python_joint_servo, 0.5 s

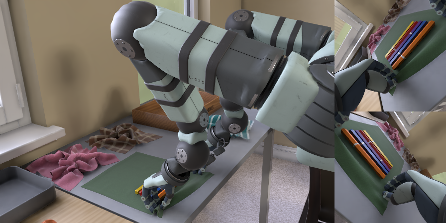R joints 108 1 48 122 64 40 29, 418 -53 752, 3 0 -100, 100 1 3, 5, tips 13 32 103, 17 49 105, 4 51 105, -11 50 102. L joints 116 12 32 131 44 46 15, 416 139 750, 2 1 -100, -100 0 -2, 0, tips 14 -36 102, 18 -47 103, 4 -49 103, -10 -48 102. Torso joints 645. Base. Camera 13 657 1223, 55 -77 -33, -82 -57 -4
right.servo_j([1.882, 0.018, 0.843, 2.134, 1.112, 0.691, 0.509])
right.gripper.move(0.005)
right.move_thumb(0.013, 0.032, 0.103)
right.move_index(0.017, 0.049, 0.105)
right.move_middle(0.004, 0.051, 0.105)
right.move_ring(-0.011, 0.050, 0.102)
left.servo_j([2.017, 0.205, 0.560, 2.278, 0.765, 0.796, 0.266])
left.gripper.move(0.000)
left.move_thumb(0.014, -0.036, 0.102)
left.move_index(0.018, -0.047, 0.103)
left.move_middle(0.004, -0.049, 0.103)
left.move_ring(-0.010, -0.048, 0.102)
torso.move(0.645)
base.move(0.000, 0.000, 0.000)

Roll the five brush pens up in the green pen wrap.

right.servo_j([1.879, 0.028, 0.837, 2.115, 1.092, 0.687, 0.476])
right.gripper.move(0.000)
right.move_thumb(0.015, 0.056, 0.093)
right.move_index(0.017, 0.036, 0.099)
right.move_middle(0.004, 0.044, 0.101)
right.move_ring(-0.011, 0.047, 0.102)
left.servo_j([2.015, 0.214, 0.556, 2.259, 0.746, 0.780, 0.236])
left.move_thumb(0.016, -0.056, 0.092)
left.move_index(0.017, -0.034, 0.099)
left.move_middle(0.004, -0.043, 0.102)
left.move_ring(-0.010, -0.046, 0.102)
